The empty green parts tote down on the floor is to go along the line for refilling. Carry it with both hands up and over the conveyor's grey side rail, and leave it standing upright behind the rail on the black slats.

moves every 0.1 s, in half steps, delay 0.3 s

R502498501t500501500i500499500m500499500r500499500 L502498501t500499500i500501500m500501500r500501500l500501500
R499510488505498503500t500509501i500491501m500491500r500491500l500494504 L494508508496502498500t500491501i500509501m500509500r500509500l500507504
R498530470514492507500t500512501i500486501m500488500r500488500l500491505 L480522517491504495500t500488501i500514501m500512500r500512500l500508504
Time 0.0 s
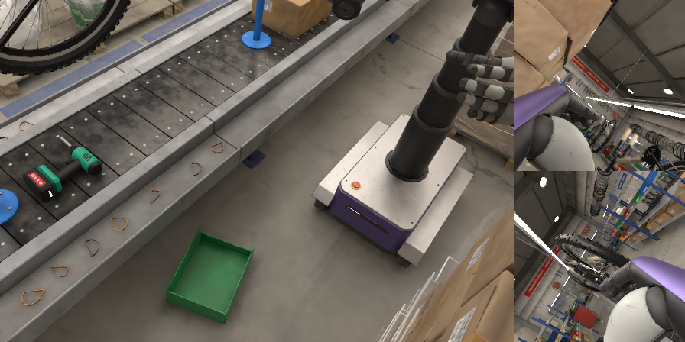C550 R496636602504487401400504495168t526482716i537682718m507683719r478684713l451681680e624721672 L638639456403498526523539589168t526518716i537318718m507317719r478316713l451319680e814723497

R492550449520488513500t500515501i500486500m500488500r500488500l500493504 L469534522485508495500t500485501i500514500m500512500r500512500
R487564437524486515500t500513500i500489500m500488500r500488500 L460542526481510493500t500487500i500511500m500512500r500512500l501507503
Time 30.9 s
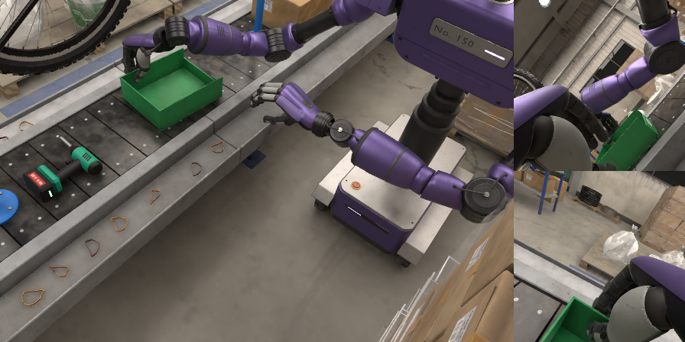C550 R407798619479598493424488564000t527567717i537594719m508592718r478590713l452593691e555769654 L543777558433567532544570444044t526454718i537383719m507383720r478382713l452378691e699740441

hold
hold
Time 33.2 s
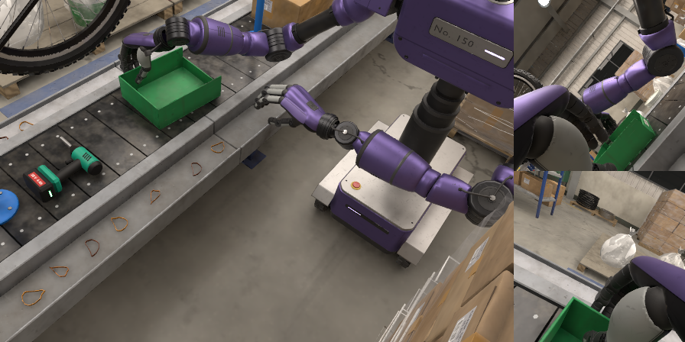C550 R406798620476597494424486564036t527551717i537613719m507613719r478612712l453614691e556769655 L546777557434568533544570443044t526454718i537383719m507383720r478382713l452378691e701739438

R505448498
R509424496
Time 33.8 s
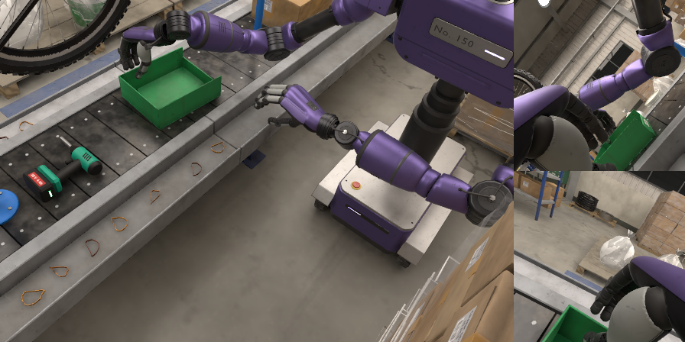C550 R407788619476597494425485564037t526550717i536613719m507614719r479614712l452618691e554768655 L546777557434568533544570443044t526454718i537383719m507383720r478382713l452378691e701739438

R534442477522506523500
R539444477522506523500
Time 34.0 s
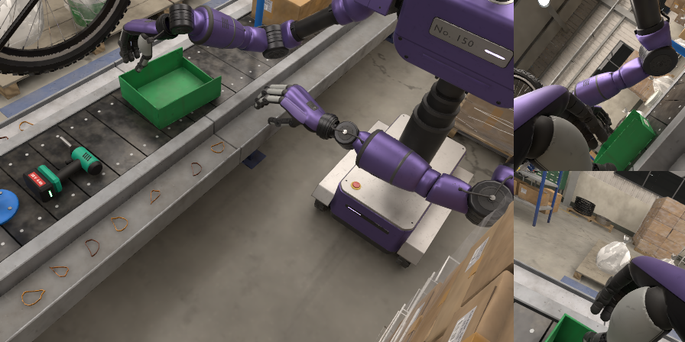C550 R409779618471596497427479565037t526550717i536614719m507614719r479614712l452618691e553766656 L546777557434568533544570443044t526454718i537383719m507383720r478382713l452378691e701739438

R540442475520506519500
R539446477513504514500e489492483
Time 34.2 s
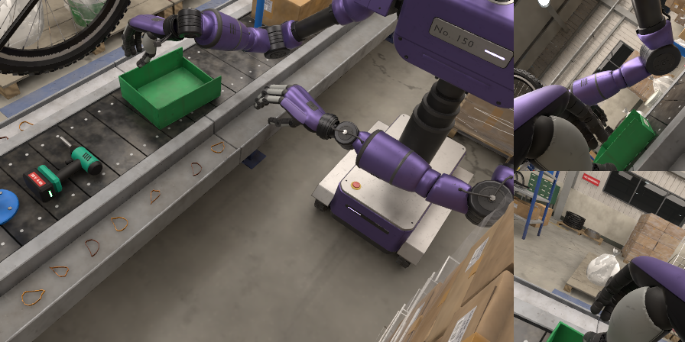C550 R412771616461592506431467564037t526550717i536613719m507614719r479614712l452618691e555768657 L546777557434568533544570443044t526454718i537383719m507383720r478382713l452378691e701739438

R531454482506502505500e484490483
R518474491
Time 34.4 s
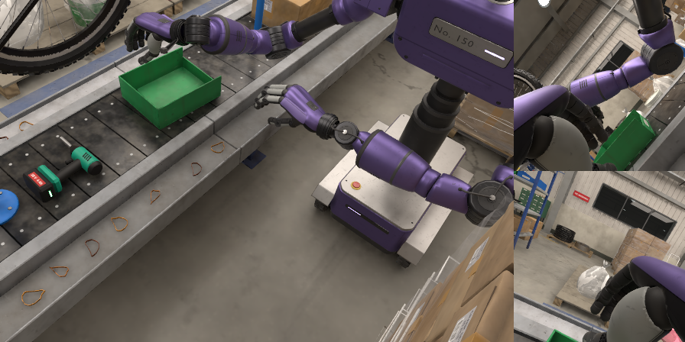C550 R416764614453587515437455563037t526550717i536613719m507614719r479614712l452618691e555768657 L546777557434568533544570443044t526454718i537383719m507383720r478382713l452378691e701739438

hold
R499502502499500497500
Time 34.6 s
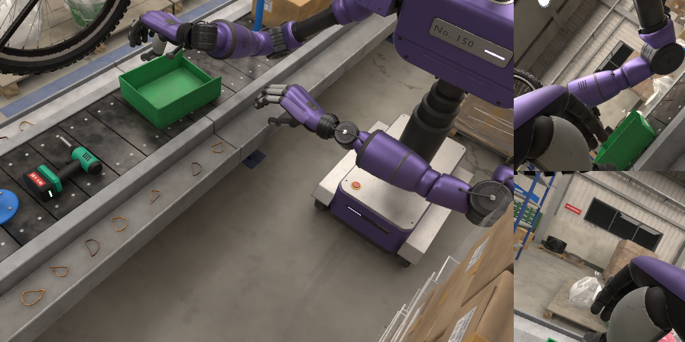C550 R419758612447582521441447561037t526550717i536613719m507614719r479614712l452618691e555768657 L546777557434568533544570443044t526454718i537383719m507383720r478382713l452378691e701739438

hold
hold
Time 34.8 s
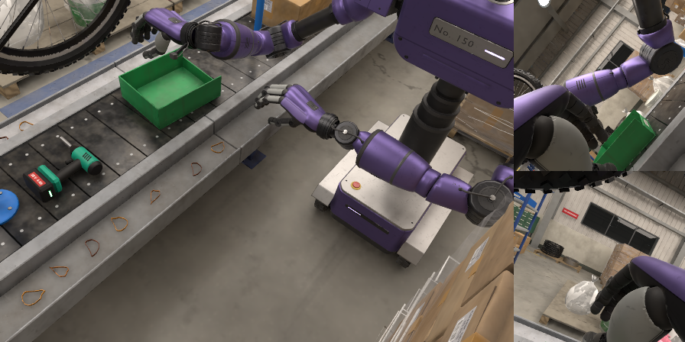C550 R422755610446582522442446561037t526550717i536613719m507614719r479614712l452618691e555768657 L546777557434568533544570443044t526454718i537383719m507383720r478382713l452378691e701739438

R504498502
hold
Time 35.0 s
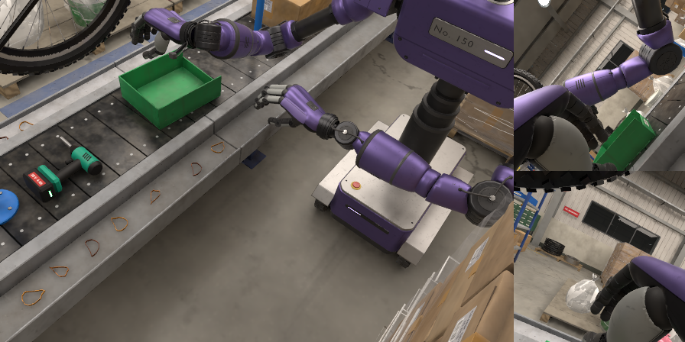C550 R421755610447582522442446561037t526550717i536614719m507614719r479614712l452618691e554767657 L546777557434568533544570443044t526454718i537383719m507383720r478382713l452378691e701739438

hold
hold
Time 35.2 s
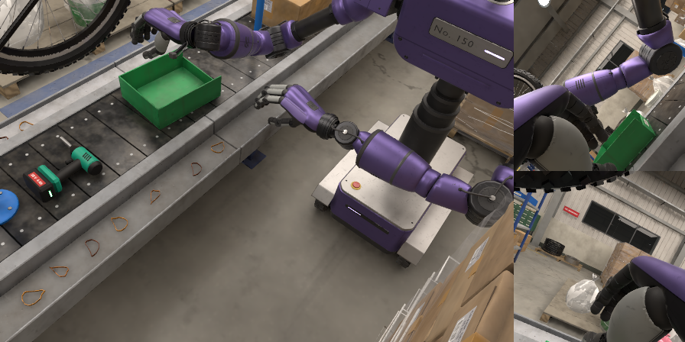C550 R421755610447582522442446561037t526550717i536614719m507614719r479614712l452618691e554767657 L546777557434568533544570443044t526454718i537383719m507383720r478382713l452378691e701739438

hold
hold
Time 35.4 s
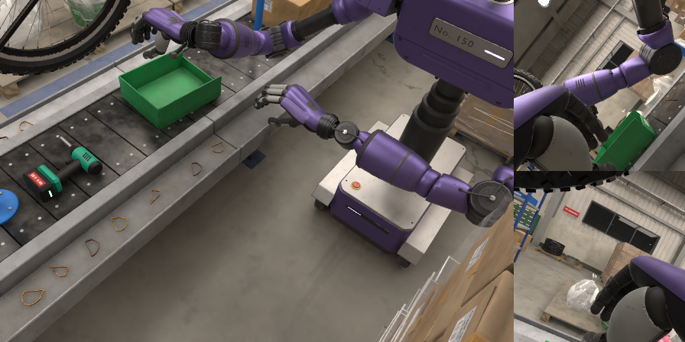C550 R422755610447582522442446561037t526550717i536614719m507614719r479614712l452618691e554767657 L546777557434568533544570443044t526454718i537383719m507383720r478382713l452378691e701739438

hold
hold
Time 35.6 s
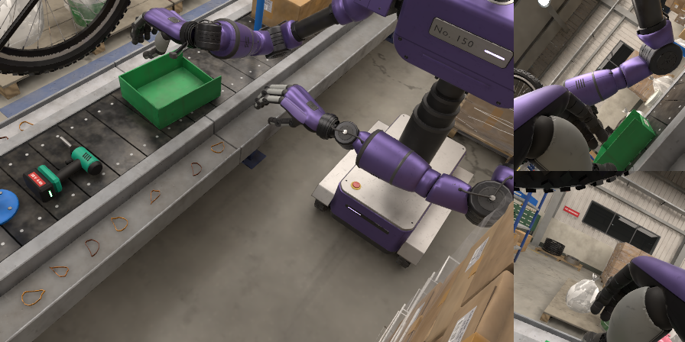C550 R422755610447582522442447561037t526550717i536613719m507614719r479614712l452618691e554767657 L546777557434568533544570443044t526454718i537383719m507383720r478382713l452378691e701739438

hold
hold
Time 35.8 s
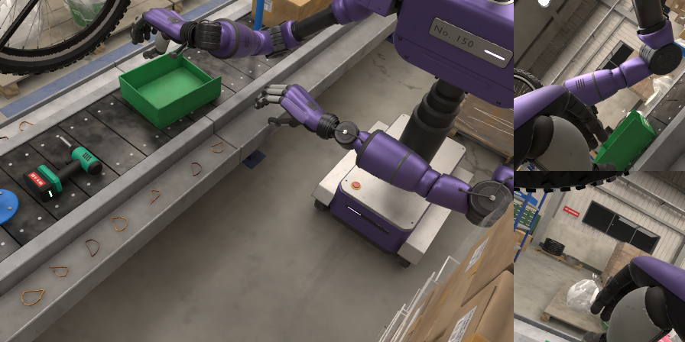C550 R422755610447582522442447561037t526550717i536614719m507614719r479614712l452618691e554767657 L546777557434568533544570443044t526454718i537383719m507383720r478382713l452378691e701739438

hold
hold
